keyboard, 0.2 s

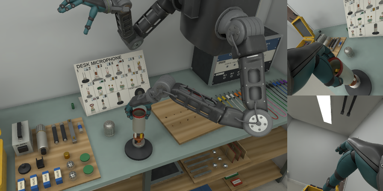R -251 380 926, -57 57 -59, -59 -79 -19, 96, tips 15 -12 123, 21 106 124, 4 106 125, -13 107 122. L -5 777 842, -1 100 0, 96 1 -28, 52, tips 15 -13 124, 21 -81 125, 4 -81 125, -12 -74 122. Base. Camera 1009, 1 62 78, 100 -2 0

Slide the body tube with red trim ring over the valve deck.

L> f4 x15
